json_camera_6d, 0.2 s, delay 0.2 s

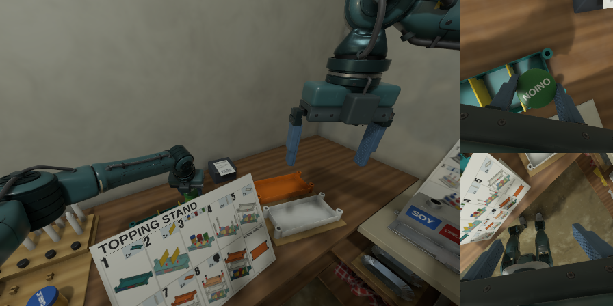R 165 8 311, 0 86 51, 100 0 -1, 110. L -145 147 683, -1 63 77, 100 1 1, 55. Base. Camera 1430, 0 -86 -51
{"right": {"position": [0.165, 0.008, 0.311], "rotation": [0.006, -0.513, 0.858, 1.000, 0.004, -0.005], "gripper": 0.110}, "left": {"position": [-0.145, 0.147, 0.683], "rotation": [0.001, -0.774, 0.633, 1.000, 0.006, 0.007], "gripper": 0.055}, "base": [0.000, 0.000, 0.000]}

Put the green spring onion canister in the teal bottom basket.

{"right": {"position": [0.165, 0.008, 0.310], "rotation": [0.006, -0.513, 0.858, 1.000, 0.004, -0.005], "gripper": 0.110}, "left": {"position": [-0.145, 0.183, 0.703], "rotation": [0.000, -0.779, 0.627, 1.000, 0.006, 0.007], "gripper": 0.046}, "base": [0.000, 0.000, 0.000]}
